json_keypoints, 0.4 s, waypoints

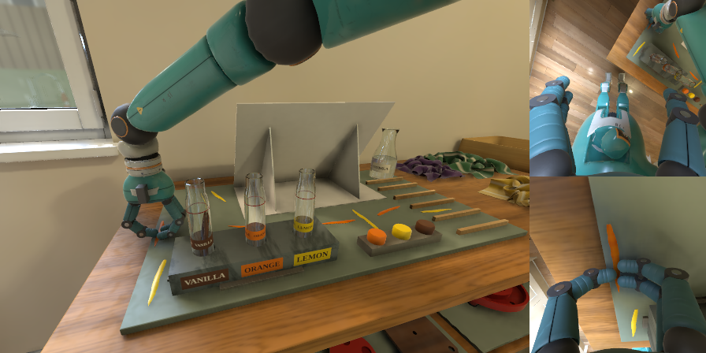R 598 -180 11, 0 0 -100, -56 -83 0, 1, tips 0 -10 130, 12 8 131, -12 7 131. L 439 -21 429, 1 0 -100, 0 -100 0, 126, tips 0 75 145, 12 -74 147, -12 -74 147. Base. Head -46 21. Camera 172 -67 294, 65 -67 -36, -72 -70 0
{"right": {"points": [598.2, -180.9, 131.4, 603.5, -171.8, 11.4, 592.0, -188.9, 11.4], "thumb": [0.0, -10.3, 129.7], "index": [11.5, 8.0, 130.7], "middle": [-11.5, 6.8, 130.6]}, "left": {"points": [438.2, -21.6, 548.5, 439.0, -94.5, 428.4, 438.9, 51.6, 428.6], "thumb": [0.0, 75.1, 145.4], "index": [11.5, -74.0, 146.6], "middle": [-11.5, -74.0, 146.6]}, "base": [0.0, 0.0, 0.000], "head": [-0.799, 0.368]}

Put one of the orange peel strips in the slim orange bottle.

{"right": {"points": [598.2, -181.1, 136.6, 603.2, -172.3, 16.6, 591.9, -188.9, 16.6], "thumb": [0.0, -8.2, 127.7], "index": [11.5, 6.2, 129.6], "middle": [-11.5, 4.9, 129.0]}, "left": {"points": [438.7, -21.7, 548.6, 439.5, -94.6, 428.5, 439.4, 51.5, 428.7]}, "head": [-0.797, 0.366]}
